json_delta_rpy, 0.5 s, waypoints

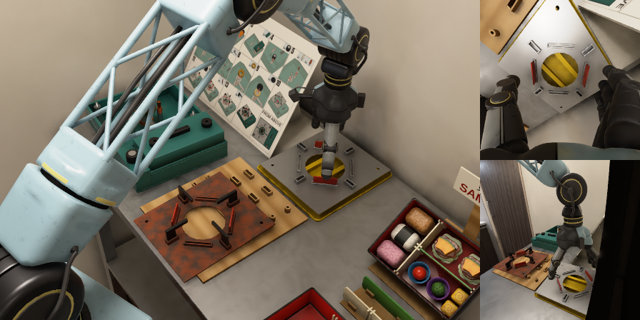R 838 -70 92, -1 0 -100, 89 45 -1, 152, tips 0 -90 176, 30 87 178, 0 88 178, -30 87 178. Camera -116 -457 969, 61 41 -68, 56 -83 1

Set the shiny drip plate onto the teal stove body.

{"arm": {"position": {"x": 0.7, "y": -2.3, "z": -40.2}, "rotation": {"roll": 0.0, "pitch": -0.6, "yaw": 0.2}, "grip": 0.92, "thumb": {"thumb_x": 0.0, "thumb_y": 7.1, "thumb_z": -0.9}, "index": {"index_x": 0.0, "index_y": -7.2, "index_z": 0.0}, "middle": {"middle_x": 0.0, "middle_y": -7.5, "middle_z": 0.1}, "ring": {"ring_x": 0.0, "ring_y": -7.1, "ring_z": 0.0}}}
